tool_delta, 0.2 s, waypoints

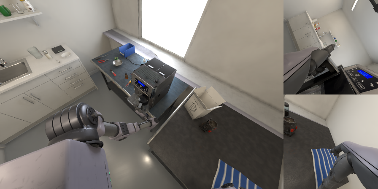R 463 678 -145, 3 100 0, 99 -3 14, 96, tips 15 -12 123, 26 105 125, 5 106 125, -11 40 66, -27 38 59. L -21 776 440, 4 -24 97, 100 -2 -5, 0, tips 65 -96 79, 22 -46 70, 5 -46 65, -12 -43 60, -29 -49 59. Base. Head 67 56. Camera 963, 0 83 56, 100 0 0

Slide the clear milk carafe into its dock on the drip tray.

R500500500t500499500i500501500m500500500r500500500l500500500 L501503505500500499500t500500501i500500495m500499495r500499496l500499500 B500500500
